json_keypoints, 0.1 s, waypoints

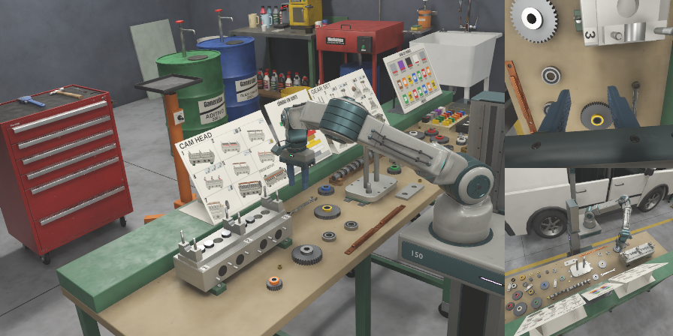R 150 -497 186, 1 0 -100, 1 -100 0, 45. Base. Camera 1292 493 906, -63 -67 -40, -69 71 -9
{"arm": {"points": [149.1, -497.6, 306.2, 149.7, -464.9, 186.3, 150.4, -529.4, 186.1]}, "base": [0.0, 0.0, 0.000]}

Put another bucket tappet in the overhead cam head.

{"arm": {"points": [83.6, -482.6, 240.8, 83.8, -450.1, 120.9, 83.9, -514.6, 120.8]}, "base": [-0.1, 0.0, 0.000]}
